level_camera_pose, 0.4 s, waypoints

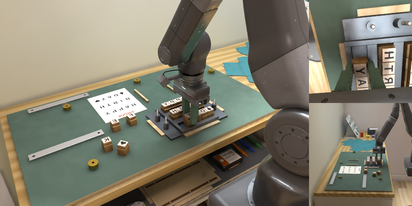R 90 480 695, 0 100 0, -51 1 86, 26. Base. Camera 528, -2 52 85, 100 3 0
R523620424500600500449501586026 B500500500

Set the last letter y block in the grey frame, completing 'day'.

R523621424500600500449500586000
